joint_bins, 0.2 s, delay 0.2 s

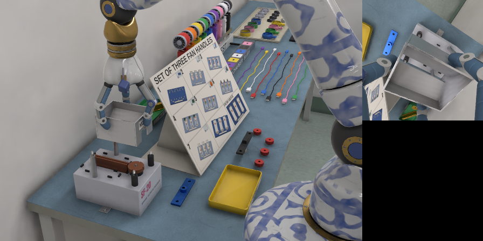R joints 2 29 8 90 -5 60 -5, 557 30 245, 1 -1 -100, 98 21 0, 85, tips 0 -49 146, 45 24 147, -45 25 147. Torso joints 589. Base. Camera -33 666 714, 50 -72 -49, -82 -57 0

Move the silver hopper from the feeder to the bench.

129 110 129 158 130 116 128 127 128 128 128 127 128 127 128 128 128 128 128 128 128
